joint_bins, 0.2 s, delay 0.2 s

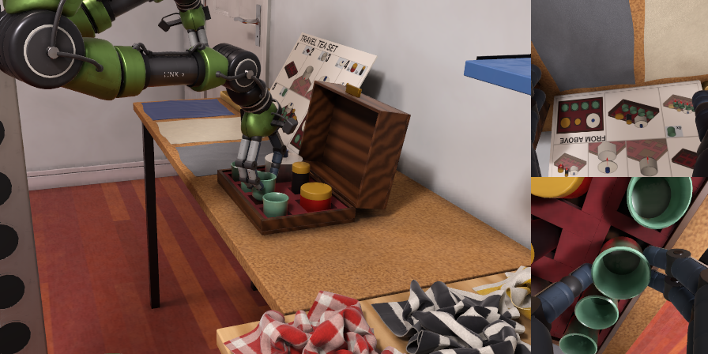R joints -5 -27 114 5 -45 165, 358 -197 851, 5 -6 -100, -96 -28 -3, 40, tips 0 -28 145, 12 28 146, -12 28 147. L joints -7 -9 123 -31 -85 -113, 470 218 998, 22 -13 -97, 50 87 0, 126, tips 0 75 145, 12 -74 147, -12 -74 147. Torso joints 741. Base. Camera -286 -1079 1263, 55 75 -35, 81 -58 3

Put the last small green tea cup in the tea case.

128 129 124 128 132 128 51 128 128 128 128 128 128 128 128 128 128 128 128 128 128 128 255 128 128 128 128 128 128 128 128 128 128 128 128 128
